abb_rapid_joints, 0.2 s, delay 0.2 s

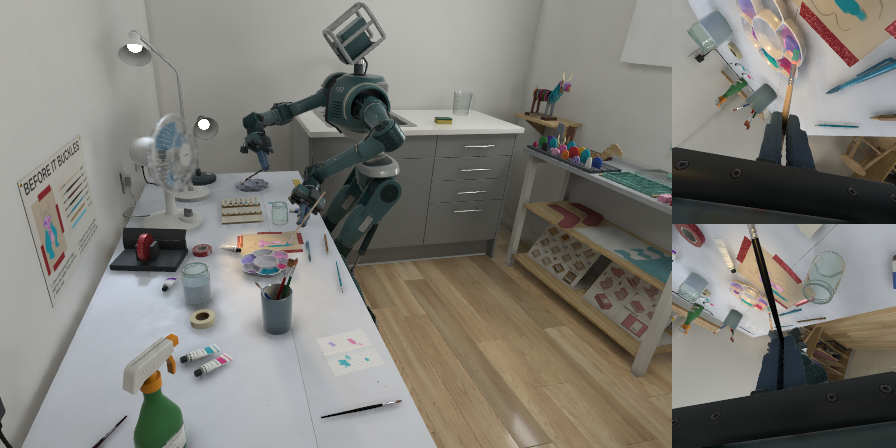R joints 71 -12 -74 57 -83 56 -88, 449 275 205, -14 76 -63, -63 -56 -53, 3. L joints 27 86 -65 115 7 -85 -16, 363 577 108, 35 81 -47, -82 2 -58, 7. Torso joints 369. Base. Camera 573 1831 685, -23 -88 -42, -97 23 3
T_ROB_R: MoveAbsJ [71.3,-11.9,-73.6,57.0,-83.4,56.1,-87.9], vmax, fine, tool0;
T_ROB_R: g_MoveTo 3.3;
T_ROB_L: MoveAbsJ [26.7,85.9,-65.2,115.5,7.1,-84.7,-15.6], vmax, fine, tool0;
T_ROB_L: g_MoveTo 6.6;
Set_torso [369.0];
Set_base [0.0,0.0,0.0];

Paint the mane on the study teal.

T_ROB_R: g_MoveTo 0.0;
T_ROB_L: MoveAbsJ [29.8,83.7,-61.7,97.6,10.1,-70.0,-24.5], vmax, fine, tool0;
T_ROB_L: g_MoveTo 0.0;
Set_base [0.1,0.2,0.0];
